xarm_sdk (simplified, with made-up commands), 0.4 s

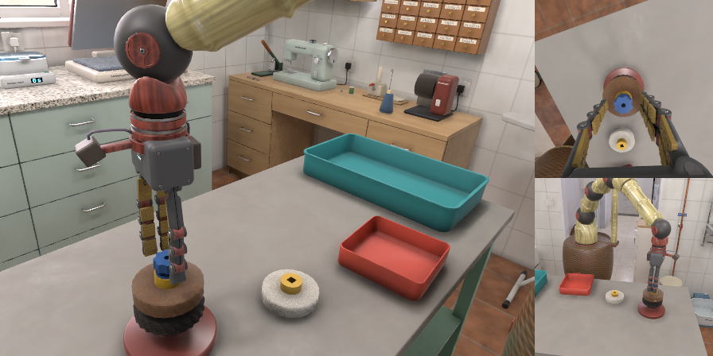R 481 576 155, -1 0 -100, 100 -7 -1, 65. Camera 43 750 501, 71 -55 -43, -59 -81 6
arm.set_servo_cartesian([480.6, 575.6, 155.3, -179.7, 0.1, 85.9])
arm.set_gripper_position(416)

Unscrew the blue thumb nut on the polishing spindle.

arm.set_servo_cartesian([480.1, 576.0, 155.7, -179.6, 0.2, 85.9])
arm.set_gripper_position(122)
